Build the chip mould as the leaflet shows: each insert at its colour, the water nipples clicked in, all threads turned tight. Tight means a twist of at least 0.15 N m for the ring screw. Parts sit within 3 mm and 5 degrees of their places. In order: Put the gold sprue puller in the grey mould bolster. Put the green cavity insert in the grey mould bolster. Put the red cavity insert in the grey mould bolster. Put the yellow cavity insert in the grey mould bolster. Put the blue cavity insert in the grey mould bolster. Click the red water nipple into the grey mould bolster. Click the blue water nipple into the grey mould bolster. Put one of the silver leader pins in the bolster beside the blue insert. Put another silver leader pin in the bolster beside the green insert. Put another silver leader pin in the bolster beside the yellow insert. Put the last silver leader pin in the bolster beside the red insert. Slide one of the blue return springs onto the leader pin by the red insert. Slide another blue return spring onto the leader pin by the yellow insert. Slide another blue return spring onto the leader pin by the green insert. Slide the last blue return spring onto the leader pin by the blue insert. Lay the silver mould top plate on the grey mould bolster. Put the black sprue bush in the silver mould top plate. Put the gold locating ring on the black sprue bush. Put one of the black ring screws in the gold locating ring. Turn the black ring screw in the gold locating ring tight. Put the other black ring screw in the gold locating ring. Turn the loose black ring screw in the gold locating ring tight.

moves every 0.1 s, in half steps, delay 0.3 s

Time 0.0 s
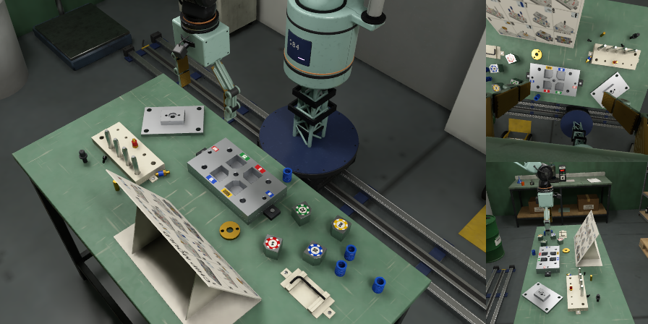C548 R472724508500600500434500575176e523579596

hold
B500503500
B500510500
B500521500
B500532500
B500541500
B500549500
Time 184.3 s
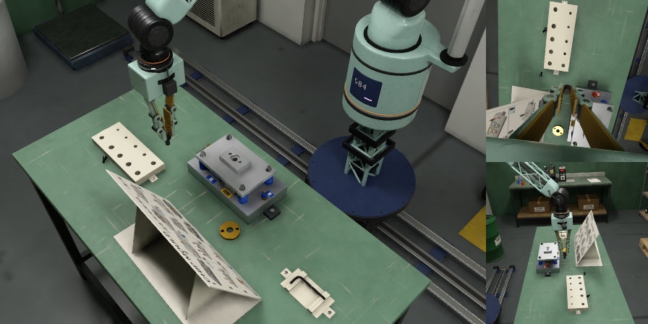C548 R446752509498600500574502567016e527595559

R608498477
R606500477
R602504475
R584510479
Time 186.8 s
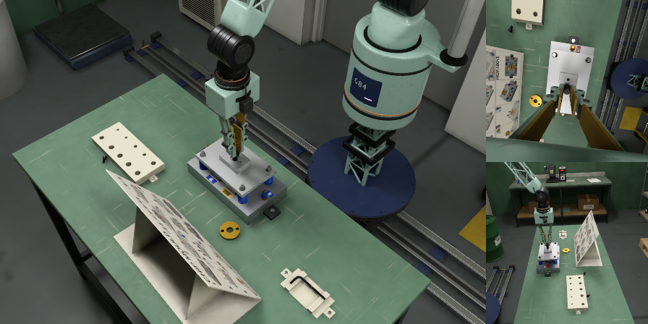C548 R490760500500600499574500567016e547585550

R500512500
R500510500
R500510500
R500510500
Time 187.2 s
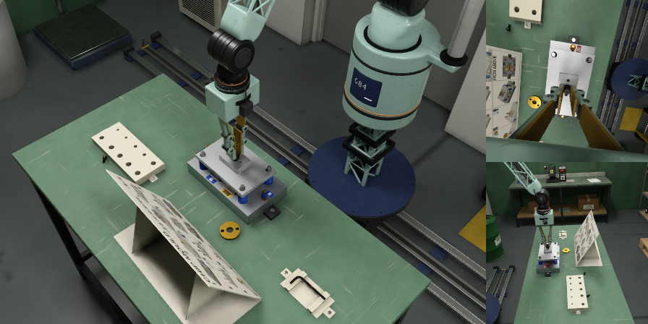C548 R490763500500600499574500567016e545587549

R500510498
hold
hold
R500502500500500500511
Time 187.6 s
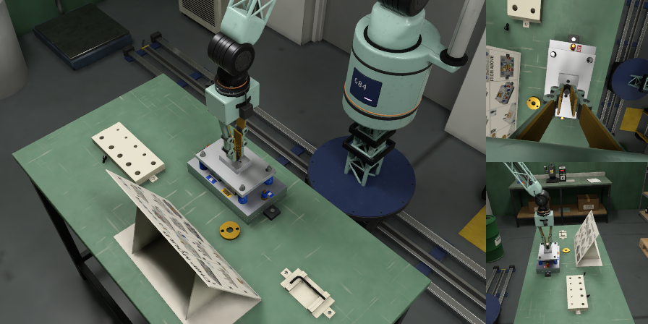C548 R490765500500600499574500567016e544588548

hold
hold
hold
R502496500
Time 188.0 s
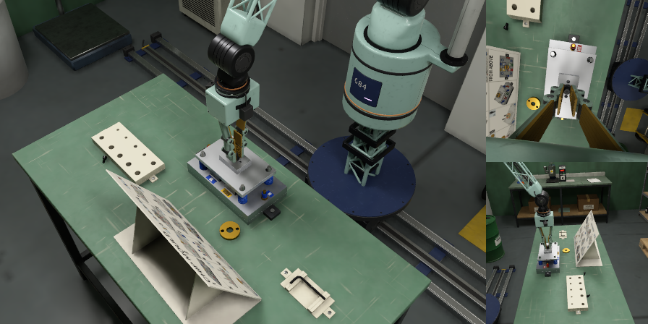C548 R490765500500600499574500567022e544588548

R500478500
R499460492500494500540
R497454466500472500540
R493462436502448500539
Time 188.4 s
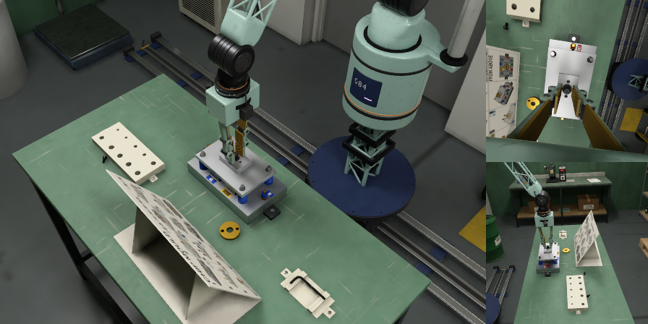C548 R490764500500600499574500567028e545587549

R491480416502434500500
R491492410500428500500
R491502408500426500500
R491512408500426500500
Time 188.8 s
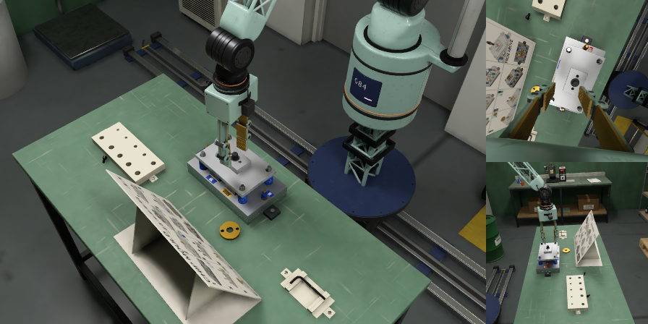C548 R489756488500600500550500587076e548587545

R491530408498428500500
R489550413496430500500
R490572427496442502500
R494588444496454502500
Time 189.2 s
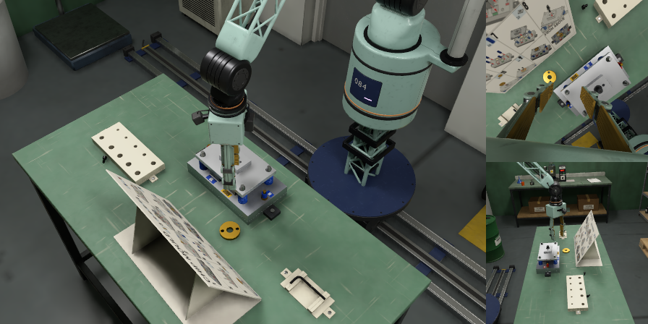C548 R487758469501600502498498600076e547596534

R496598462496470502500
R496594476496482502500
R499576490494492503500
R500554496494496503500
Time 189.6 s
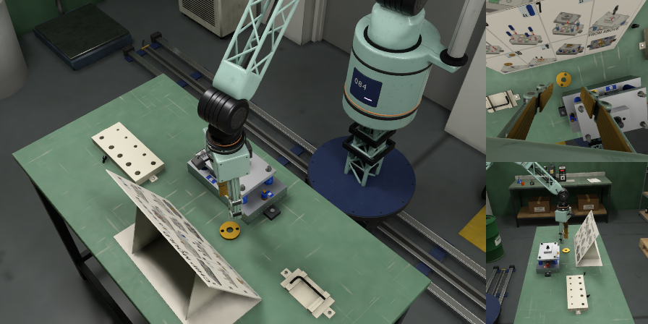C548 R486777456501600502462498592076e542611521

R500534502
R498522502
R500512502
hold
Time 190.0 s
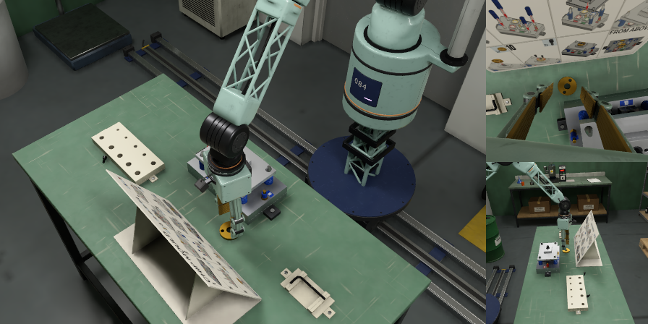C548 R486788455500600501459499591076e539618517

R500502500500500500500
R500500500
hold
hold
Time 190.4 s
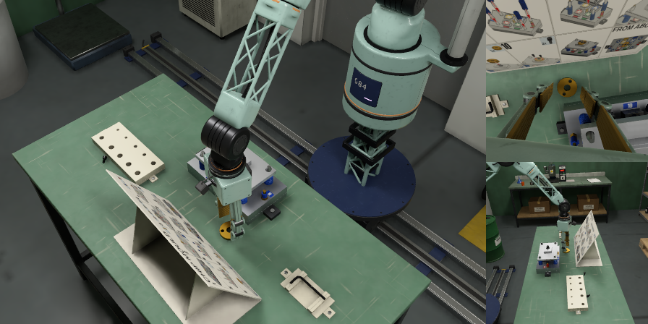C548 R486789455500600500459500591076e539619517

R498516500500502500500
R498530500500504500500
R498532500
R500520500500502500500
R500510500
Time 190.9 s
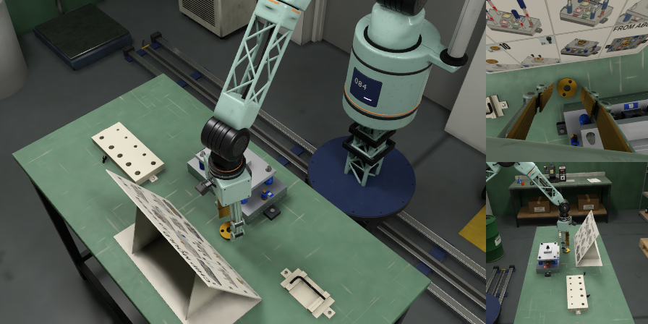C548 R485792455500600500460500592076e538621516

R500508500
hold
R500502500500500500460
R500502500500500500460
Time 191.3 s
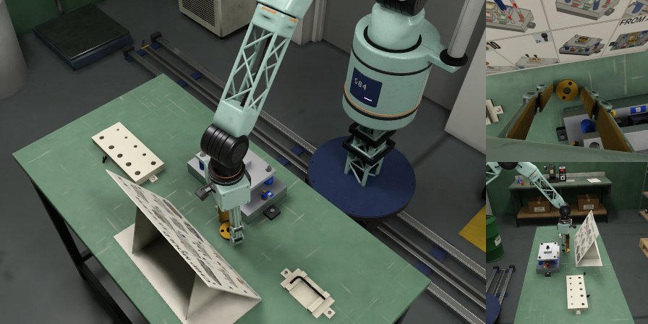C548 R485795455500600500461500592076e537623515

R500500500500500500460
hold
R500500500500500500460
R500500500500500500490
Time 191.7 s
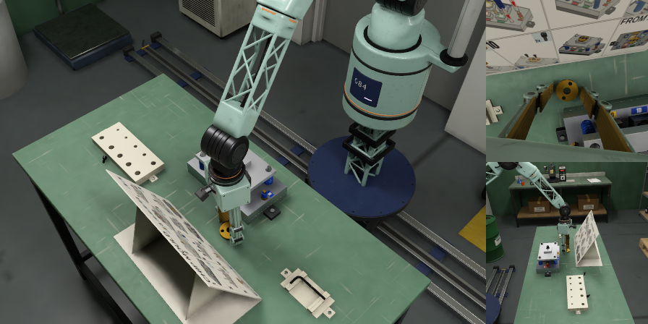C548 R485796455500600500461500592064e537623515

R500500500500500500490
R500500500500500500490
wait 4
R500490500
R500476500
R500448502
R501422506500504500500
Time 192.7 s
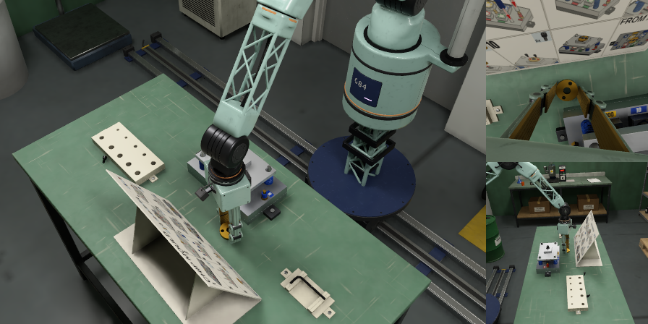C548 R485795455500600500461500592058e537623515

R501402512500508498500
R502396520500512498500
R504398536502522498500
R505404550502532498500
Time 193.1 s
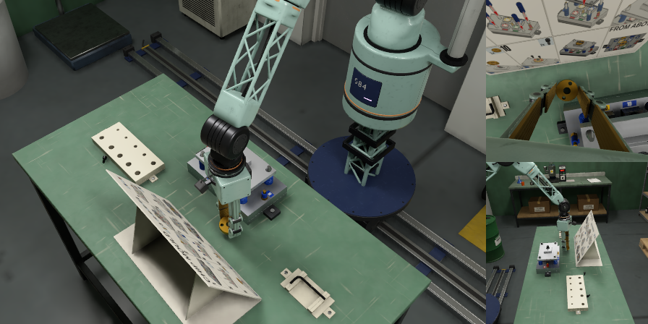C548 R485783456499600500463500593058e541613521

R507420568502542498500
R511440583502552498500
R512460597502562498500
R513476605504566496500
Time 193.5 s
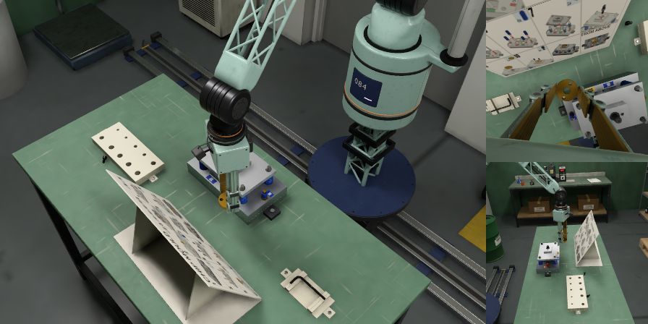C548 R486763464499600499480501598058e546598532

R511490603504564496500
R510500595504560498500
R510506575504548498500
R507512552504532498500
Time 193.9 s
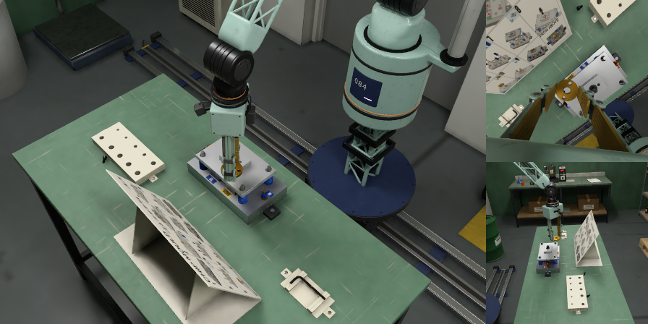C548 R488755485499600498525502597058e549586546

R503514530506518497500
R501512514504510500500
R502508504
R502506502
